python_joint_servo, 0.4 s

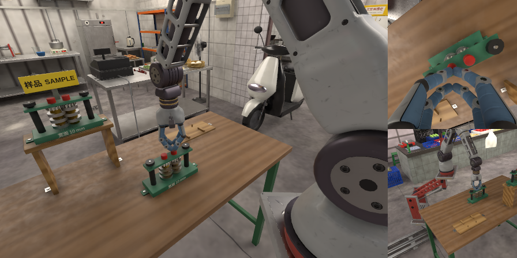R joints 44 31 116 -1 33 -58, 611 -345 136, 0 -1 -100, 97 25 0, 0, tips 18 -6 147, 18 8 147, -18 6 147, -18 -7 147. Torso joints 460. Base. Camera 501 223 516, 5 -87 -49, -100 -5 -2
arm.servo_j([0.771, 0.547, 2.020, -0.012, 0.569, -1.017])
arm.gripper.move(0.000)
arm.move_thumb(0.018, -0.006, 0.147)
arm.move_index(0.018, 0.008, 0.147)
arm.move_middle(-0.018, 0.006, 0.147)
arm.move_ring(-0.018, -0.007, 0.147)
torso.move(0.460)
base.move(0.000, 0.000, 0.000)

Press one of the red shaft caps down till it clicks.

arm.servo_j([0.769, 0.584, 2.023, -0.016, 0.530, -1.011])
arm.move_thumb(0.018, 0.025, 0.125)
arm.move_index(0.018, -0.035, 0.114)
arm.move_middle(-0.018, -0.036, 0.113)
arm.move_ring(-0.018, 0.035, 0.114)
